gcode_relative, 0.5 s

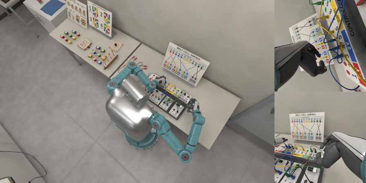R 376 -324 1061, 6 71 -70, 100 -9 0, 9, tips 17 30 106, 18 64 108, 7 44 75. L 481 45 972, 58 60 -55, -72 70 1, 7, tips 18 -31 105, 18 -63 106, 6 -43 73. Base. Camera -136 -397 2387, 23 34 -91, 62 -77 -13

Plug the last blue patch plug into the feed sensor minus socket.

T1 G91 G1 X0.0 Y0.0 Z0.0 A0.0 B0.0 C0.0 S8.6
T2 G91 G1 X-31.4 Y87.8 Z12.5 A-3.5 B22.6 C-16.1 S8.9
T2 M100 (thumb) 0.0 -0.1 1.3
T2 M100 (index) 0.3 -0.7 1.3
